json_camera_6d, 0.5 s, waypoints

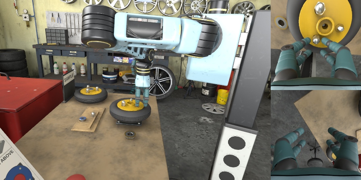R 23 -109 1073, -5 94 33, -49 26 -83, 58, tips 18 -37 131, 19 37 131, -19 37 131, -19 -37 131. L 27 56 806, -5 94 34, -3 -34 94, 25, tips 19 21 131, 19 -20 131, -19 -20 131, -19 20 131. Base. Camera 426, 5 -94 -34
{"right": {"position": [0.023, -0.109, 1.073], "rotation": [0.870, 0.208, -0.447, -0.490, 0.265, -0.830], "gripper": 0.058, "thumb": [0.018, -0.037, 0.131], "index": [0.019, 0.037, 0.131], "middle": [-0.019, 0.037, 0.131], "ring": [-0.019, -0.037, 0.131]}, "left": {"position": [0.027, 0.056, 0.806], "rotation": [-0.998, -0.038, -0.047, -0.031, -0.340, 0.940], "gripper": 0.025, "thumb": [0.019, 0.021, 0.131], "index": [0.019, -0.020, 0.131], "middle": [-0.019, -0.020, 0.131], "ring": [-0.019, 0.020, 0.131]}, "base": [0.000, 0.000, 0.000]}

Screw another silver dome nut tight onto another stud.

{"right": {"position": [0.023, -0.109, 1.073], "rotation": [0.870, 0.208, -0.447, -0.490, 0.265, -0.830], "gripper": 0.058, "thumb": [0.019, -0.038, 0.131], "index": [0.019, 0.038, 0.131], "middle": [-0.019, 0.038, 0.131], "ring": [-0.019, -0.038, 0.131]}, "left": {"position": [0.013, 0.049, 0.822], "rotation": [-0.237, 0.314, -0.919, -0.970, -0.126, 0.207], "gripper": 0.025, "thumb": [0.019, 0.021, 0.131], "index": [0.019, -0.020, 0.131], "middle": [-0.019, -0.020, 0.131], "ring": [-0.019, 0.020, 0.131]}, "base": [0.000, 0.000, 0.000]}
